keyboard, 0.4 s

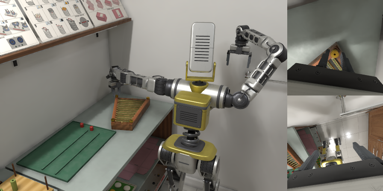R 578 526 1575, 0 100 0, 90 0 -44, 110. L -222 881 1913, 0 100 0, 78 0 62, 35. Base. Camera 960, 0 42 91, 100 1 0

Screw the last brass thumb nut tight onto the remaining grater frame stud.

L> q11
